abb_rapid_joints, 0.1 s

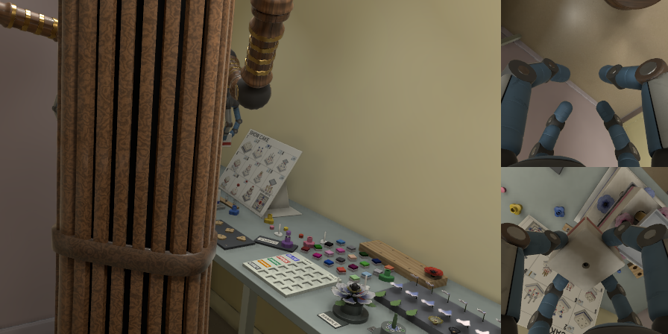R joints -14 31 -12 74 6 -105 -10, 709 14 307, -1 -1 -100, 80 59 -1, 70, tips 0 -43 178, 46 -1 179, 0 46 178, -43 0 178. L joints 98 74 -124 133 54 -78 89, 372 414 345, 0 0 -100, -71 -71 0, 60, tips 0 40 179, 40 0 179, 0 -40 179, -39 0 179. Torso joints 730. Base. Camera -1219 -431 709, 95 15 -25, 18 -98 10
T_ROB_R: MoveAbsJ [-14.5,31.4,-12.0,73.9,6.2,-105.0,-10.1], vmax, fine, tool0;
T_ROB_R: g_MoveTo 69.5;
T_ROB_R: Set_thumb [0.0,-43.1,177.8];
T_ROB_R: Set_index [45.6,-0.7,178.6];
T_ROB_R: Set_middle [0.3,46.1,178.0];
T_ROB_R: Set_ring [-43.4,0.0,178.4];
T_ROB_L: MoveAbsJ [97.8,73.6,-124.4,132.7,53.9,-78.0,88.8], vmax, fine, tool0;
T_ROB_L: g_MoveTo 60.2;
T_ROB_L: Set_thumb [0.0,40.2,179.0];
T_ROB_L: Set_index [39.7,0.0,178.8];
T_ROB_L: Set_middle [0.0,-39.7,178.5];
T_ROB_L: Set_ring [-39.3,0.0,179.0];
Set_torso [730.1];
Set_base [0.0,0.0,0.0];

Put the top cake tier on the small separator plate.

T_ROB_R: MoveAbsJ [-18.0,35.2,-12.8,69.1,7.4,-103.2,-9.6], vmax, fine, tool0;
T_ROB_R: g_MoveTo 54.6;
T_ROB_R: Set_thumb [0.0,-24.6,170.4];
T_ROB_R: Set_index [14.6,1.3,165.6];
T_ROB_R: Set_middle [-0.7,17.0,166.0];
T_ROB_R: Set_ring [-12.8,0.0,165.0];
T_ROB_L: g_MoveTo 60.6;
T_ROB_L: Set_thumb [0.0,40.1,179.0];
T_ROB_L: Set_index [39.4,0.0,178.9];
T_ROB_L: Set_middle [0.0,-40.2,178.8];
T_ROB_L: Set_ring [-40.2,0.0,178.9];
Set_base [0.0,-0.1,0.0];
